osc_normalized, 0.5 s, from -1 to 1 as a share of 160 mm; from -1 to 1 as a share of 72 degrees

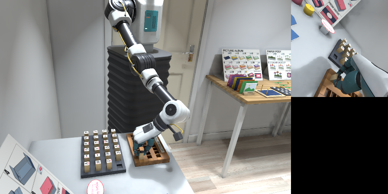R 496 -319 33, -18 2 -98, -34 -94 4, 3, tips 16 34 124, 16 59 125, 7 45 62, -10 42 56, -22 42 51. Base. Camera 1031 -716 578, -73 55 -41, 57 82 7

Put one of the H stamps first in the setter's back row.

[-0.002, 0.004, 0.020, 0.000, 0.000, 0.000, 0.76, -0.006, -0.108, 0.018, -0.011, 0.103, 0.020, 0.000, 0.000, 0.007, 0.001, -0.004, 0.007, 0.000, 0.000, 0.000, 0.000, 0.000, 0.000]
